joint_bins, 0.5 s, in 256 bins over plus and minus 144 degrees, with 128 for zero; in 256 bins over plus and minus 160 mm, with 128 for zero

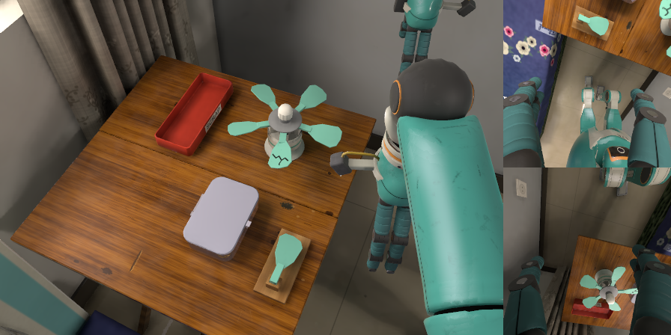R joints 92 91 -30 137 113 -103 -16, 360 -252 861, 0 0 -100, 0 100 0, 126, tips 0 -75 146, 12 74 147, -12 74 147. L joints 133 69 -70 120 -67 97 -7, 421 123 900, 0 0 -100, 0 -100 0, 126, tips 0 75 145, 12 -74 147, -12 -74 147. Torso joints 282. Base. Camera 535 439 1451, 12 -56 -82, -99 -14 -4

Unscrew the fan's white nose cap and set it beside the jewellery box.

128 128 128 128 128 128 128 255 128 128 128 128 128 128 128 128 128 128 128 128 129 128 128 128 255 128 128 128 128 128 128 128 128 128 128 206 104 131
